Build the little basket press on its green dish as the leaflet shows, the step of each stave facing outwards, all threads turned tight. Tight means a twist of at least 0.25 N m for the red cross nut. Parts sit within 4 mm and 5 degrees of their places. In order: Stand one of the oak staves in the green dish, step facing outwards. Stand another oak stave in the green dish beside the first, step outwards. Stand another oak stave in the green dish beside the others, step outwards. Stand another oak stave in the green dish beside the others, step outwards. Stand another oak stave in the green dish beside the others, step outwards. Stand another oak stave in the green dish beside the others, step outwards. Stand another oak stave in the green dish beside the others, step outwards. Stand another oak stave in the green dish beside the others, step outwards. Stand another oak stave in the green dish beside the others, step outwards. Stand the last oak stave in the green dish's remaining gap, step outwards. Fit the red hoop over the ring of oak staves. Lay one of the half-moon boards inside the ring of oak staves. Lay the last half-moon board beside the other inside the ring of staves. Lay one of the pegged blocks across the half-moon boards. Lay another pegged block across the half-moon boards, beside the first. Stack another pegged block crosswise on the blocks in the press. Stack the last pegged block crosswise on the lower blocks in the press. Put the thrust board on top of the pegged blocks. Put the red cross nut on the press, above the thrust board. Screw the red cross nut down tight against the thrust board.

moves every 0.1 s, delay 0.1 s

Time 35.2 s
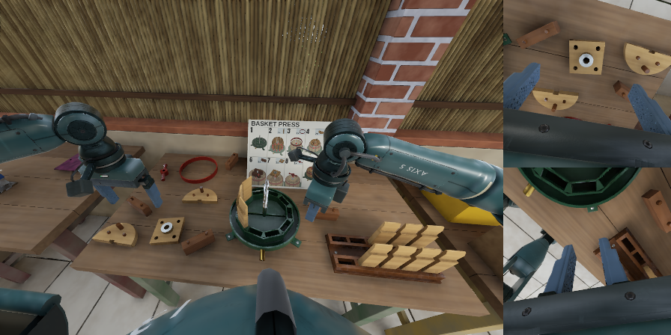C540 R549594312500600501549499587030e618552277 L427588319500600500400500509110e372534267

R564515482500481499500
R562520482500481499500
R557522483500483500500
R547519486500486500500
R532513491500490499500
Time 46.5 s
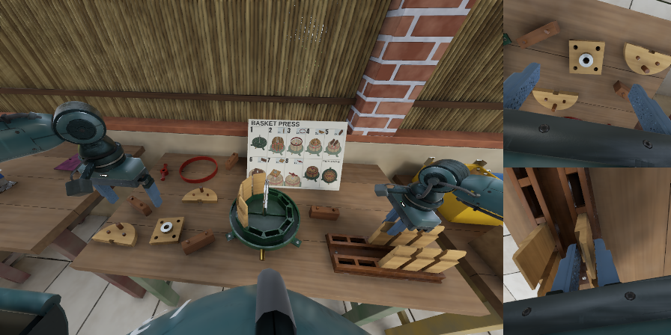C540 R604617316500600500510500599010e633552248 L427588319500600500400500509110e372534267

R500500500
hold
R500499500
R500494500
R499486500
R497473500e501491500
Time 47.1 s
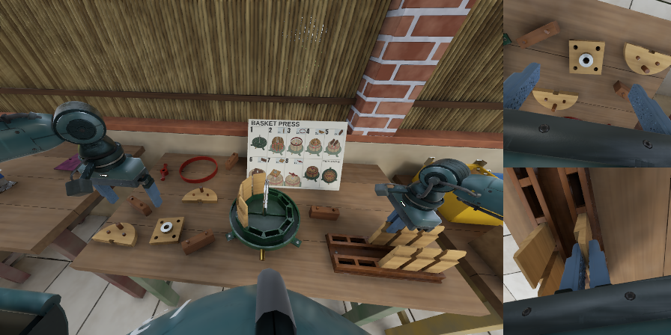C540 R604615316500600500510500599007e633551247 L427588319500600500400500509110e372534267

R493462501e500487504
R479459501500502500500e498491510
R463463501500504500500
R448474501499505500500
R437486502499505500500
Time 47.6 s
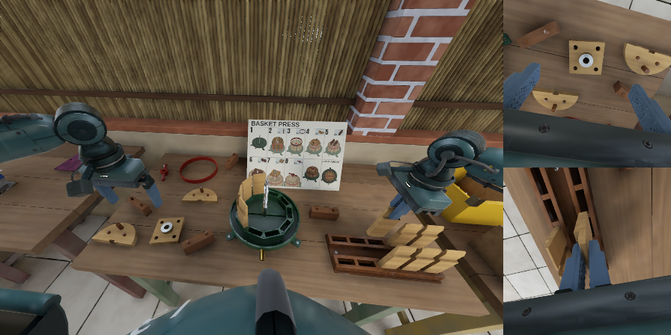C540 R592596317500600501514499599007e631548255 L426588319500600500400500509110e372534267

R432495502500506500500
R431498502500506500500
R431500502500506500500
R431500501500507501500
R431500501500507501500e457502544
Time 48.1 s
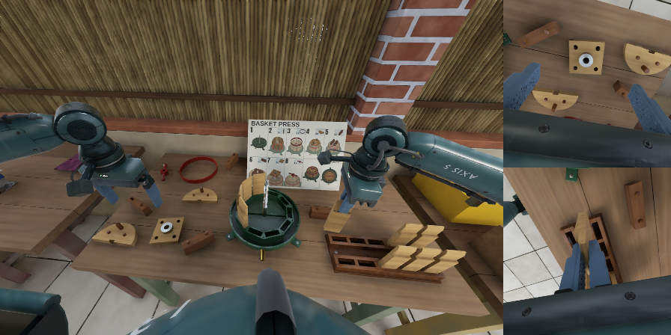C540 R555594318501600500525500597007e614552281 L427588319500600500400500509110e372534267

R431500502500507500500
R431501502500507500500
R433503502500506501500
R441506501500505501500
R451508501500504500500
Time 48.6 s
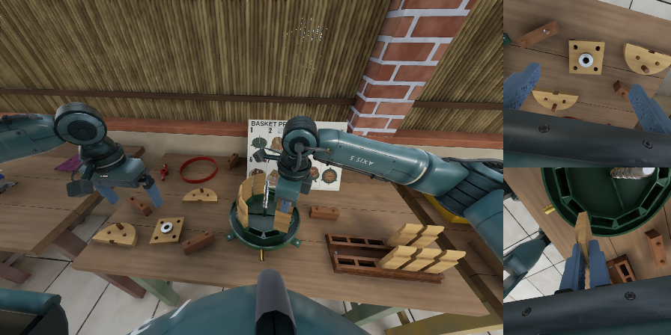C540 R518595319502600500537499593007e586553300 L427588319500600500400500509110e372534267

R467508501500503500500
R483506500500502501500
R494503500
hold
hold
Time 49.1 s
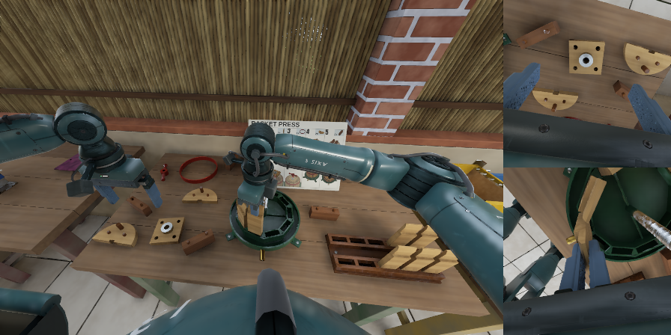C540 R505598320501600500541499591007e577554303 L427588319500600500400500509110e372534267

hold
R501500501
R502500501
R502502501
R501504500499500500500
R500505500
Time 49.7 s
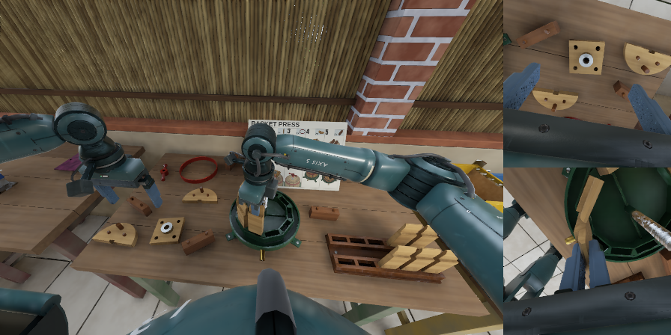C540 R506599320501600499541500591007e577555303 L427588319500600500400500509110e372534267

R500505500
R500505500
R500505500
R501506499500500499500
R501506499
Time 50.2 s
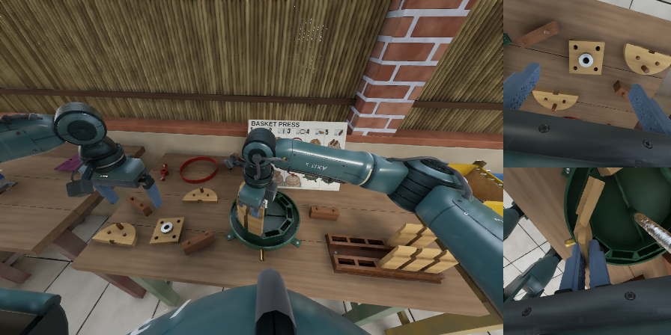C540 R506602320501600500541500591007e577556302 L427588319500600500400500509110e372534267

R501505499
R501505500
R501505500
R501505500
R501505499
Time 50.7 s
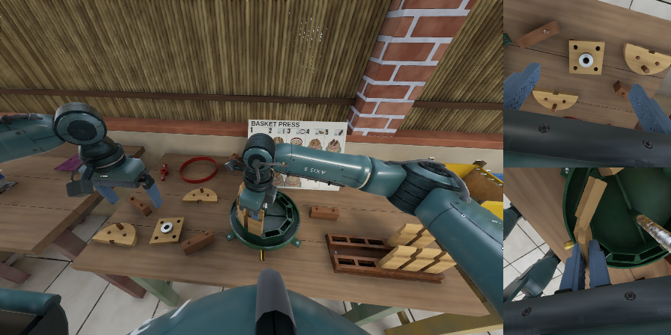C540 R506604320501600500541500591007e578557302 L427588319500600500400500509110e372534267

R501505499
R501505499
R501505500
hold
hold
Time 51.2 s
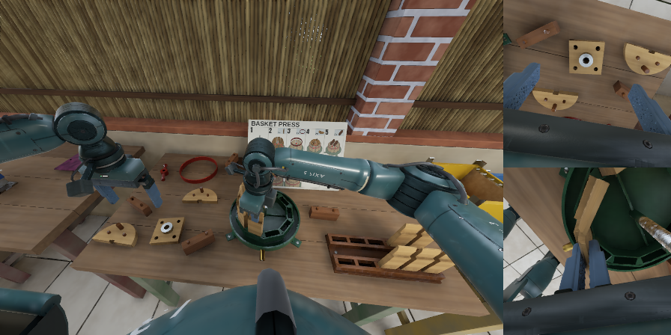C540 R506607320501600500541500591007e578559302 L427588319500600500400500509110e372534267

R500501499
hold
R501501499499500499515
hold
hold
hold
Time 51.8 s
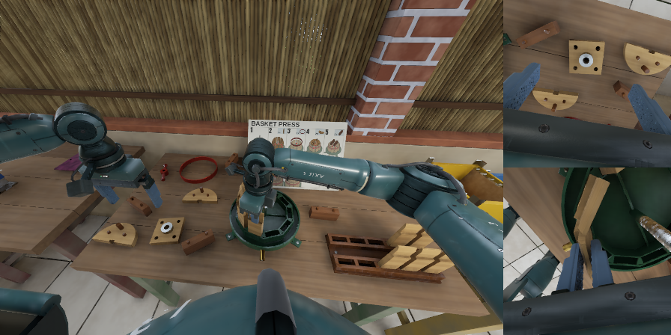C540 R506607320502600499541500591020e577559302 L427588319500600500400500509110e372534267

R499498500
R499493501
R500487501
R501478500500501500500
R504471499500503500500
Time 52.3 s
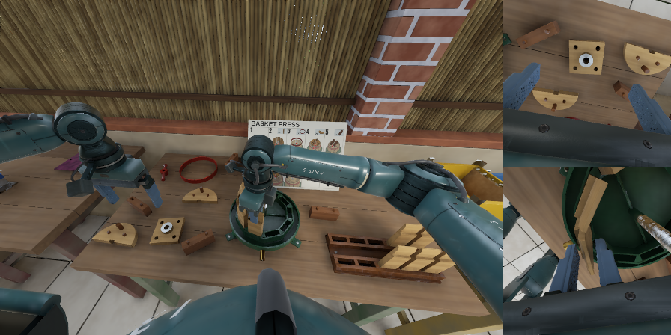C540 R506603320502600499541500591022e577556302 L427588319500600500400500509110e372534267

R513476497500511500500
R525485495500521500508e524483495
R539493492500532500500e539486488
R550498490499541500500e548496480
R556501488499546500500
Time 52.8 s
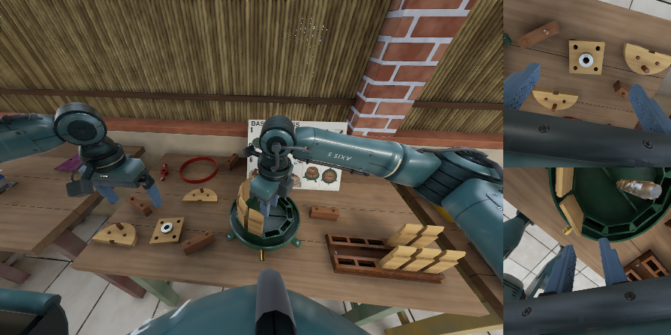C540 R520594317501600499573500569030e593550297 L427588319500600500400500509110e372534267

R558500488499549500500
R558500488499550500500
R559501488499550499500
R559503488499550499500
R558505488500549500500
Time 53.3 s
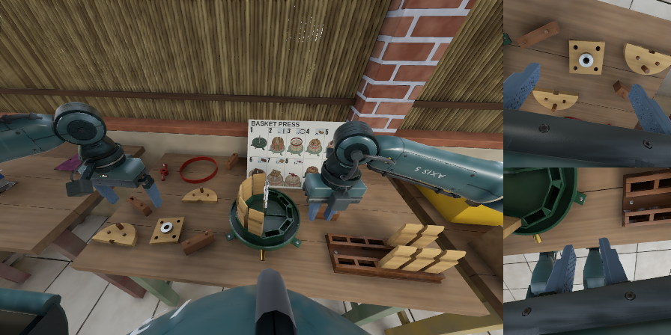C540 R551594310500600499598500482030e620550275 L426588319500600500400500509110e372534267

R559510488500549499500
R559513488499549499500
R559516488499549500500
R558517488500549499500
R553516489500544499500
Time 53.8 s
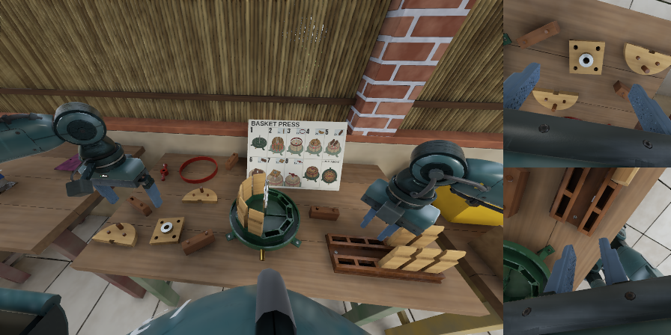C540 R584600303499600500543500410030e634547244 L427588319500600500400500509110e372534267

R546514491500538499500
R533510493499527499500
R520506496499517500500
R509502498500508500500
hold
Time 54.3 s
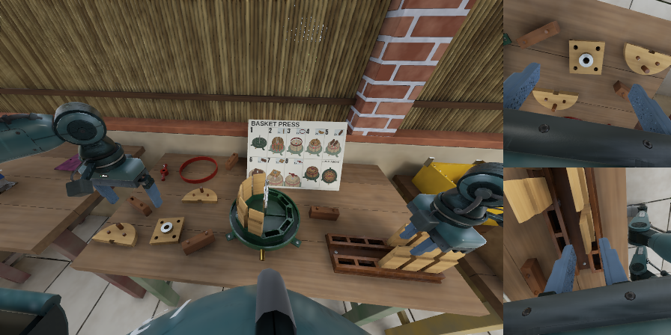C540 R602606299499600500490500401030e636544232 L427588319500600500400500509110e372534267

R500500500
hold
hold
R499503500499499500500
R499506500
R500511500499499500500
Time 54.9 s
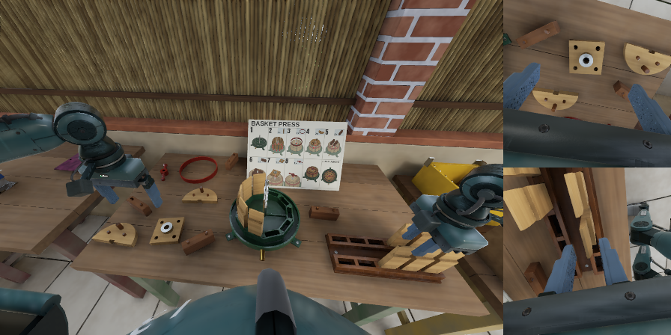C540 R602607299500600499490499400030e636545233 L427588319500600500400500509110e372534267

R500516500
R499518500
R500518500
R500513500
R500508500500500500470
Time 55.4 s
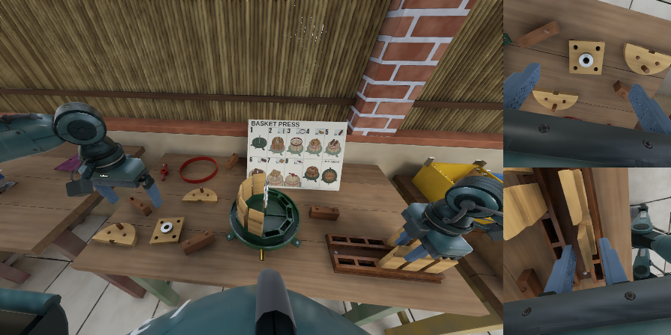C540 R602616299500600499491499400030e636547234 L427588319500600500400500509110e372534267

hold
hold
hold
hold
hold
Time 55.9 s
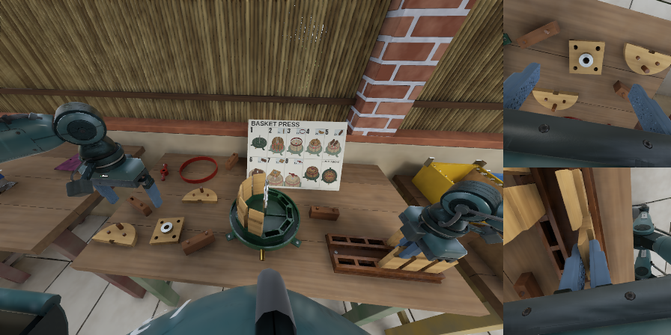C540 R602617299500600499491499400007e636547234 L427588319500600500400500509110e372534267

R500499500
R500494500
R500487500
R498475501500499500500
R495464503500496500500
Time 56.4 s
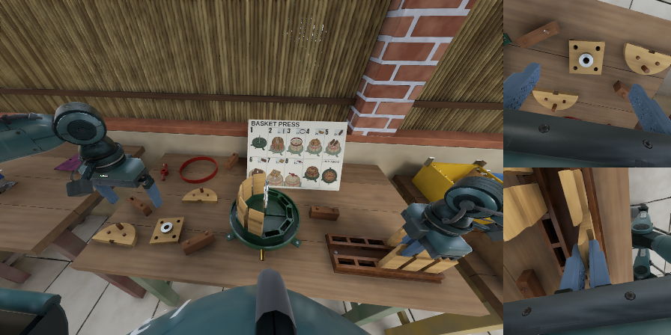C540 R602611299500600499492499400007e636546234 L426588319500600500400500509110e372534267

R487460510500487500500e500496513
R477464518500476500500e497499528
R466474526500465500500e492505544
R457485531500457500500e487508553
R454494533500454500500e482507555
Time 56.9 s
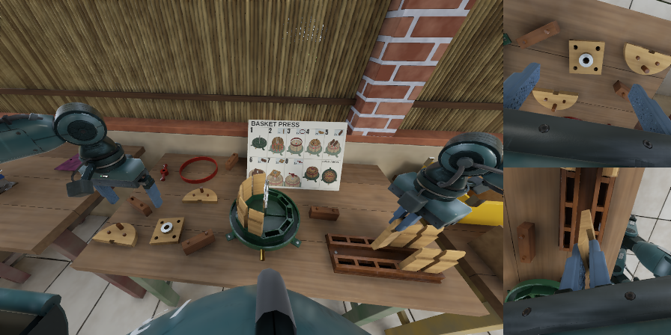C540 R587595310500600498542498409007e632547251 L427588319500600500400500509110e372534267

R452498535500452501500
R452500535501452501500
R452500535501452500500
R452501535501452500500
R452501535501452501500
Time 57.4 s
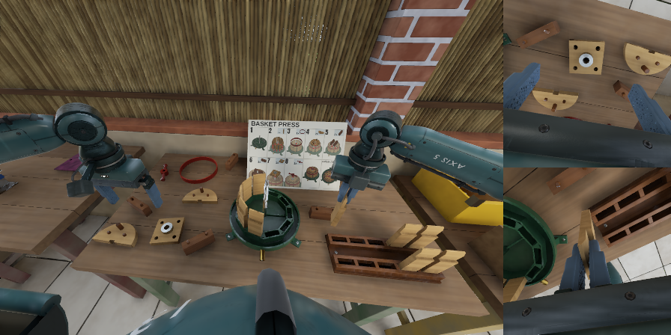C540 R561594329502600498598498478007e615550281 L427588319500600500400500509110e372534267

R453500535501451501500
R453500535501451500500
R452501535501452500500
R453501535501453501500
R457505532501456501500
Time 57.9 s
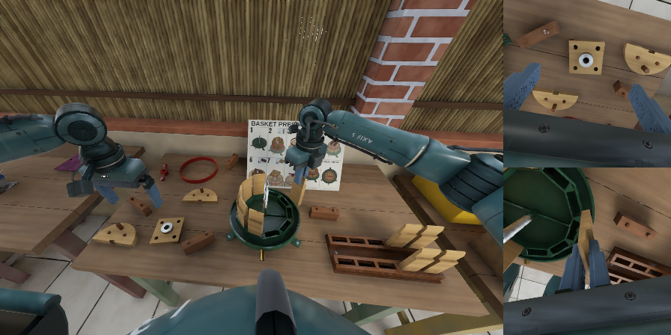C540 R535594349502600499576499565007e589549299 L427588319500600500400500509110e372534267

R464508527502462501500
R475508520502473501500
R485507513501484500500
R494505506501493500500
hold
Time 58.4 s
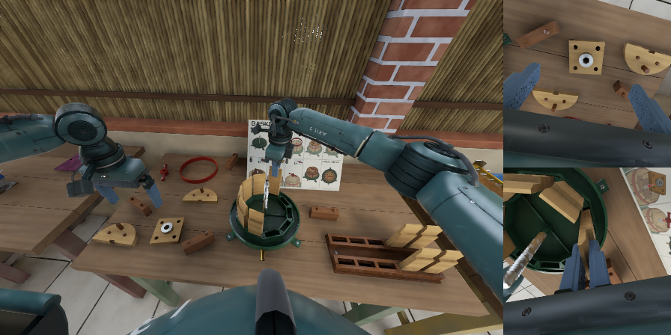C540 R522598358502600501541499591007e574548304 L427588319500600500400500509110e372534267

R501500500500500500500
hold
hold
hold
R500500500499500500500
R499500499499500499500
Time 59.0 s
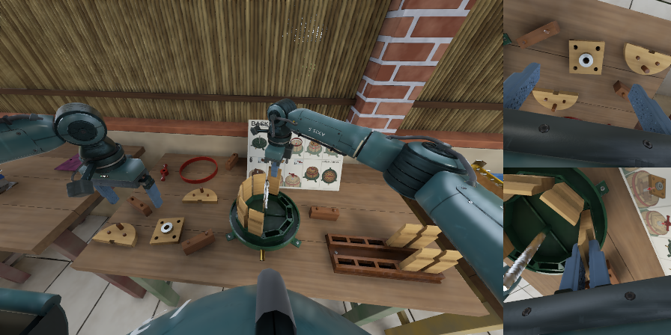C540 R523598358502600501540499591007e574548304 L427588319500600500400500509110e372534267

R499502499499500499500
R499504499
R500506500
R500506500
R500506499
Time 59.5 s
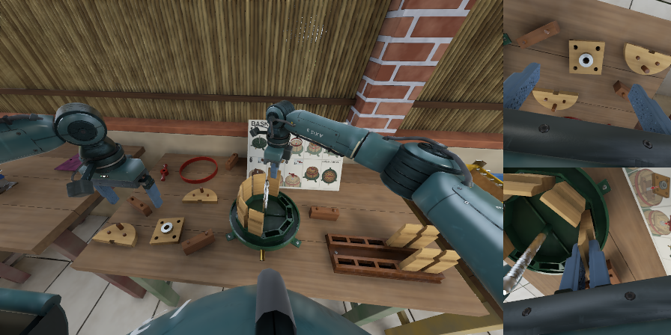C540 R522600358503600500541499591007e573549304 L427588319500600500400500509110e372534267

R500505499
R500505499
R500506499
R500506499
R500505500
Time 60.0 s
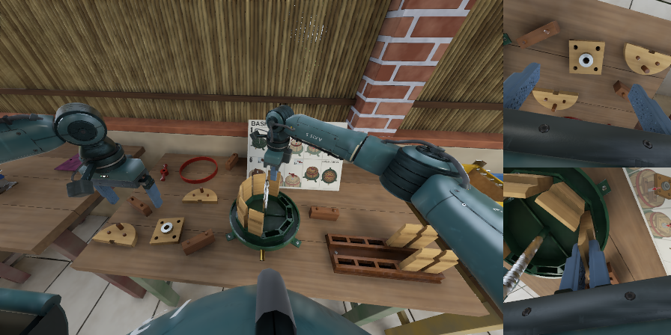C540 R522603358503600500540499591007e573551304 L427588319500600500400500509110e372534267

R500505500
R500505499
R500505499
R500505499
hold
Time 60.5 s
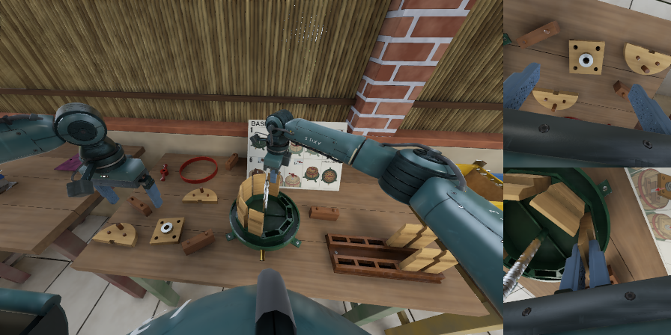C540 R522606358503600500540499591007e573552304 L427588319500600500400500509110e372534267

hold
hold
R500501499499500500515
hold
hold
hold
